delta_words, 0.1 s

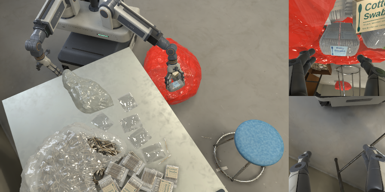R -609 1248 870, 0 100 0, 96 0 -27, 126, tips 0 -75 146, 12 74 147, -12 74 147. L 219 1404 891, 17 88 -44, 90 5 44, 107, tips 0 62 146, 12 -63 147, -12 -63 146. Camera 1597, 0 88 48, 100 0 0

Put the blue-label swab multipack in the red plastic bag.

R right 0 L right 3 up 34 away 8 tipaway 2 tipleft 1 open 1t500501500i500500500m500500501
